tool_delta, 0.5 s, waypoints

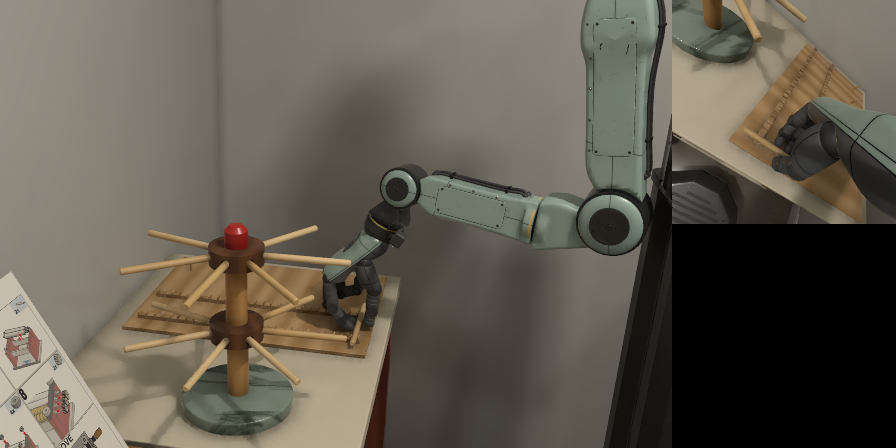R 63 682 1281, 23 97 -4, -96 23 17, 15, tips 20 39 149, 31 73 149, 8 73 150, -13 48 80. Camera 712, 1 36 93, 100 -3 0

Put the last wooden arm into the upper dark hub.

R500500500500500500489t500505500i500492501m500498500r500500500
